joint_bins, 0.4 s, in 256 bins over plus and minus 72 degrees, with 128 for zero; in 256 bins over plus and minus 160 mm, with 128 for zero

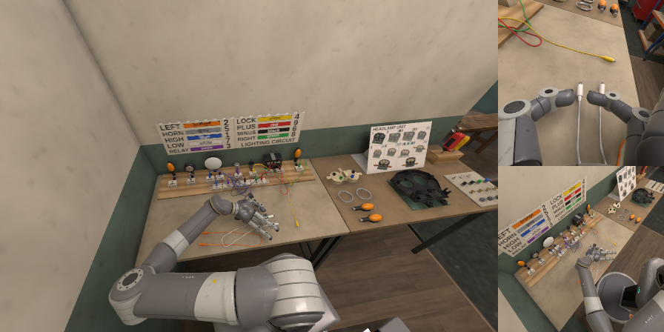R joints -70 100 -65 116 -119 -56 2, 429 -160 47, -19 -84 -50, -98 13 16, 16, tips 0 -21 158, 30 125 157, 0 19 160, -30 125 157. Torso joints 867. Base. Camera 14 123 888, 64 -29 -71, -41 -91 0

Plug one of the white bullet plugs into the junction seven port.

129 129 128 127 128 127 129 27 128 128 128 128 128 128 128 128 128 128 128 128 128 128 128 128
